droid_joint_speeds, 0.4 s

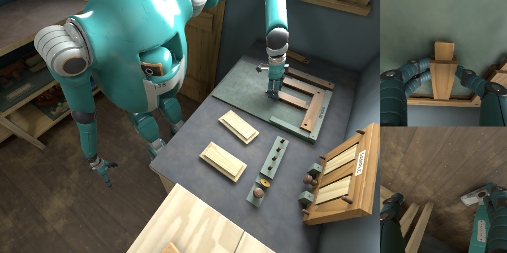R joints -9 7 42 29 -105 30 -73, -34 -403 358, 23 4 -97, -78 61 -16, 126, tips 0 -75 146, 12 74 147, -12 74 147. L joints 65 90 -69 123 64 -61 -21, 449 353 883, 37 6 -93, -17 99 -1, 33, tips 0 25 145, 12 -25 146, -12 -26 146. Torso joints 471. Base. Camera 577 -313 1461, -40 39 -83, 71 70 -1

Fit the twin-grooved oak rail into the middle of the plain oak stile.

[0.00, 0.00, 0.00, 0.00, 0.00, 0.00, 0.00, 0.00, 0.000, 0.000, 0.000, 0.000, 0.000, 0.000, 0.000, 0.000, 0.000, 0.02, -0.05, 0.01, -0.09, 0.03, 0.00, -0.06, 0.85, 0.000, 0.000, 0.000, 0.000, 0.000, 0.000, 0.000, 0.000, 0.000, 0.000, 0.000, 0.000, 0.000]
